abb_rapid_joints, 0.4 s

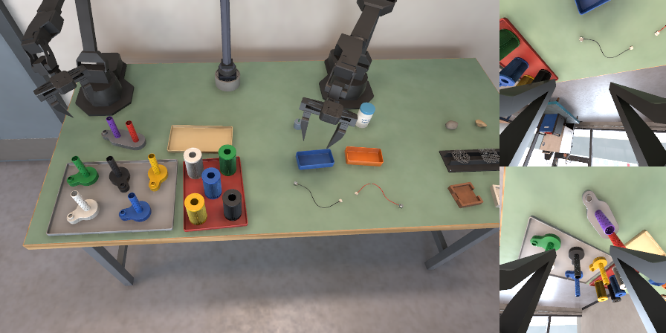R joints -6 -30 128 16 72 -47, 298 -440 982, 20 25 -95, -61 79 8, 66. L joints 29 3 93 1 57 7, 466 241 1006, 38 -23 -90, 38 92 -8, 66. Camera 1017 3 1725, -55 5 -83, 6 100 3
T_ROB_R: MoveAbsJ [-6.1,-30.1,128.2,16.3,72.4,-46.7], vmax, fine, tool0;
T_ROB_R: g_MoveTo 66.0;
T_ROB_L: MoveAbsJ [29.0,3.4,93.4,1.2,56.8,7.4], vmax, fine, tool0;
T_ROB_L: g_MoveTo 66.0;

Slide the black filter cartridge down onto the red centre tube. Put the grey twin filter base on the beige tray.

T_ROB_R: MoveAbsJ [-19.2,-32.8,137.4,27.1,73.5,-77.7], vmax, fine, tool0;
T_ROB_R: g_MoveTo 55.2;
T_ROB_L: MoveAbsJ [36.2,12.0,88.6,-0.2,43.3,6.3], vmax, fine, tool0;
